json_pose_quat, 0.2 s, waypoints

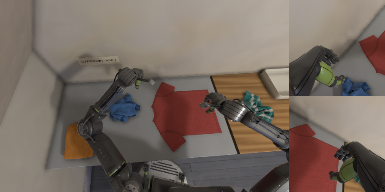R 479 -77 248, 0 0 -100, 100 5 0, 45, tips 15 17 124, 21 76 126, 4 78 125, -12 78 122, -27 79 109. L 541 310 248, 0 0 -100, -100 4 0, 45, tips 15 -17 124, 21 -76 126, 4 -78 125, -12 -77 122, -27 -79 109. Base. Camera 121 188 920, 45 10 -89, 22 -98 0
{"right": {"position": [0.479, -0.077, 0.248], "rotation": [0.000, -0.688, -0.726, 0.002], "gripper": 0.045, "thumb": [0.015, 0.017, 0.124], "index": [0.021, 0.076, 0.126], "middle": [0.004, 0.078, 0.125], "ring": [-0.012, 0.078, 0.122], "little": [-0.027, 0.079, 0.109]}, "left": {"position": [0.541, 0.310, 0.248], "rotation": [0.001, 0.693, -0.721, 0.000], "gripper": 0.045, "thumb": [0.015, -0.017, 0.124], "index": [0.021, -0.076, 0.126], "middle": [0.004, -0.078, 0.125], "ring": [-0.012, -0.077, 0.122], "little": [-0.027, -0.079, 0.109]}, "base": [0.000, 0.000, 0.000]}

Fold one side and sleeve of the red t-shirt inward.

{"right": {"position": [0.535, -0.096, 0.208], "rotation": [0.000, -0.675, -0.738, -0.001], "gripper": 0.038, "thumb": [0.015, 0.021, 0.124], "index": [0.021, 0.073, 0.126], "middle": [0.004, 0.073, 0.125], "ring": [-0.012, 0.074, 0.122], "little": [-0.027, 0.076, 0.109]}, "left": {"position": [0.581, 0.268, 0.208], "rotation": [0.001, 0.707, -0.707, 0.000], "gripper": 0.038, "thumb": [0.015, -0.021, 0.124], "index": [0.021, -0.073, 0.126], "middle": [0.004, -0.074, 0.125], "ring": [-0.012, -0.074, 0.122], "little": [-0.027, -0.076, 0.109]}}
